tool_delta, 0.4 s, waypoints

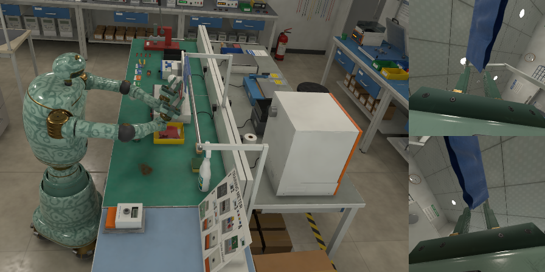R -47 925 1632, 50 -87 5, -86 -50 -11, 30. L -72 932 1839, 50 -87 5, 86 50 9, 31. Base. Camera 2107, 6 58 81, 100 -9 0

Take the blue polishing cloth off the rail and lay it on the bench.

R501492560500500500500 L501509560500500500500 B500500500
